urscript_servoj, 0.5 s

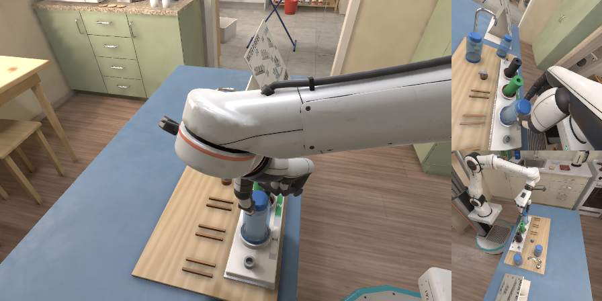R joints -8 19 85 -71 118 85, 582 -50 176, 2 0 -100, -41 -91 -1, 21, tips 20 37 176, 21 95 178, 9 65 89, -15 61 80, -32 59 72. Torso joints 366. Base. Camera 543 294 606, 22 -72 -66, -96 -28 -2
servoj([-0.1430, 0.3247, 1.4890, -1.2338, 2.0667, 1.4864])
rq_move(215)
set_thumb([0.020, 0.037, 0.176])
set_index([0.021, 0.095, 0.178])
set_middle([0.009, 0.065, 0.089])
set_ring([-0.015, 0.061, 0.080])
set_little([-0.032, 0.059, 0.072])
set_torso([0.366])
set_base([0.000, 0.000, 0.0000])

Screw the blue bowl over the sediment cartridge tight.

servoj([-0.0746, 0.5102, 1.2191, -1.3707, 2.5473, 1.5228])
rq_move(244)
set_thumb([0.024, 0.047, 0.174])
set_index([0.023, 0.082, 0.175])
set_ring([-0.015, 0.061, 0.079])
set_little([-0.031, 0.059, 0.072])
set_base([0.000, 0.000, -0.0001])
